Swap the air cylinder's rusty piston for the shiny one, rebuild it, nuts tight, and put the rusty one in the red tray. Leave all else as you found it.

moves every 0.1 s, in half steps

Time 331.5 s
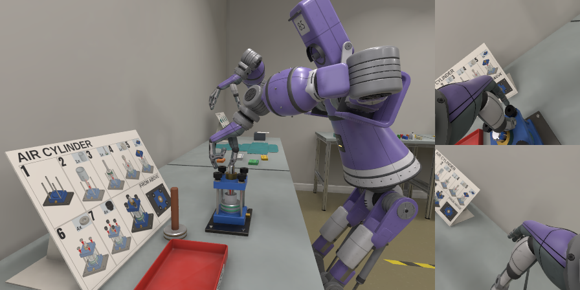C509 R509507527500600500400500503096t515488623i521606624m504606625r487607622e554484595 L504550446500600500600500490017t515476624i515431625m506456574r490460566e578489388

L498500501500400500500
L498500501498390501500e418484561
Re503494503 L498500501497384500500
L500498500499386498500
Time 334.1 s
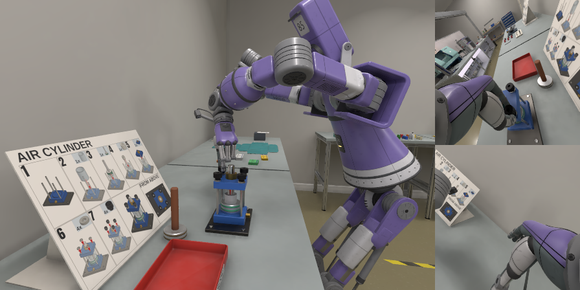C509 R509507528500600500400500503096t515488623i521606624m504606625r487607622e554483596 L504552446500600500492500600010t516471624i515436625m507456568r490459560e548478421

L500500500500610500500t499494499i501507498m500500498r500499498
L501500502500614500500t499493499i501508498m500500498r500499498
L500500500500612500500t499492498i502509497m500499498r500499498e559512416
L501500502502614499500t499491497i502510497m500499498r500499498e571536405
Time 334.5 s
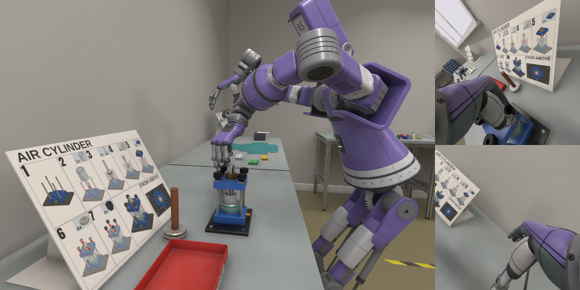C509 R509507528500600500400500503096t515488623i521606624m504606625r487607622e554484596 L504552446500600499571500570009t516470624i515436625m507455565r490458558e558476407

L503500500502616499500t499490497i502511497m500499498r500499498
L502500499501614502500i501512497m500500498
L500500500501606502500e575520442
L500500500503592500500
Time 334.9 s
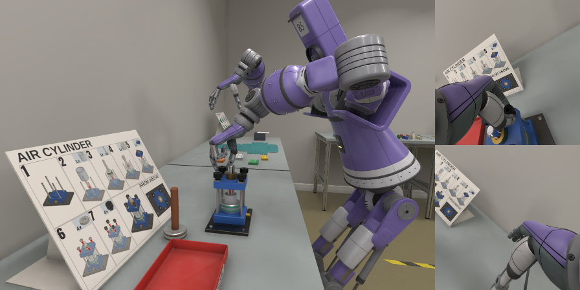C509 R509507527500600500400500503096t515488623i521606624m504606625r487607622e554484596 L504552446500600499600500496009t515469624i515436626m507455563r490457556e575483391

L502500499503584500500
L502500499502576499500
L499500498502572499500
L499500498502568499500
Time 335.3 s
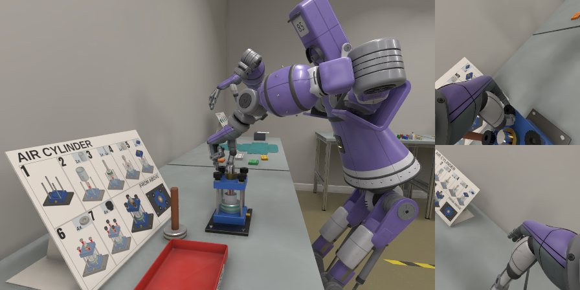C509 R509507527500600500400500503096t515488623i521606624m504606625r487607622e554484596 L504552446500600499581500442009t515469624i515436626m507455563r490457556e580485387

L499500498502568499500
L499500498502574499500
L500500500501576502500
L500500500500586500500
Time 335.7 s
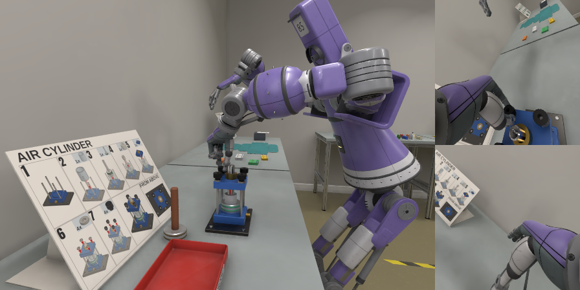C509 R509507527500600500400500503096t515488623i521606624m504606625r487607622e554484596 L504552446500600500538500407009t516469624i515436626m507455563r490457556e576489389

L500500500500602500500e435510544
L500500500500610500500
L500500500500614500500
L500500500500616500500e419506584
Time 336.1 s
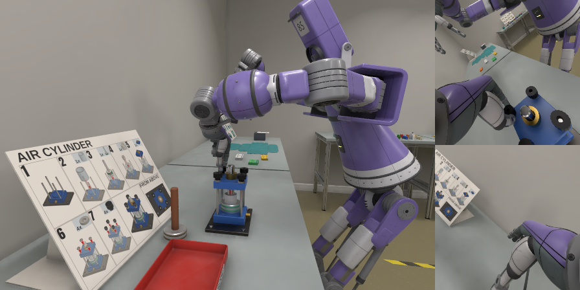C509 R509507527500600500400500503096t515488623i521606624m504606625r487607622e554484596 L504552446500600501467501406009t515470624i515436626m507455563r490457556e560492401

L500500500498616501500
L500500500496614501500
L500500500497616500500e451494583
L498500501497598500500
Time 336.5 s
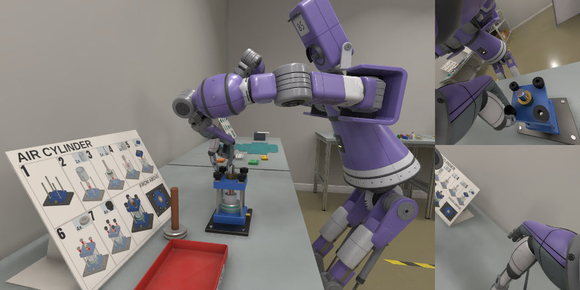C509 R509507527500600500400500503096t515488623i521606624m504606625r487607622e554483596 L504552446501600502404501474009t516471624i515437625m507455563r490457556e547492419

L498500501496576501500
L500500500496546501500
hold
L500500500498504501500
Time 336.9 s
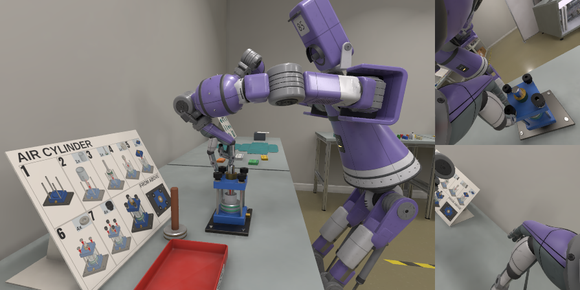C509 R509507527500600500400500503096t515488623i521606624m504606625r487607622e554483596 L504552446501600501400501501009t516471624i515438625m507455563r490457556e544492424

hold
Lt498490498i502510497
Lt499495499i501505499
L500500500498498501500t500500499i500499500
L500498500498484501500t500501500
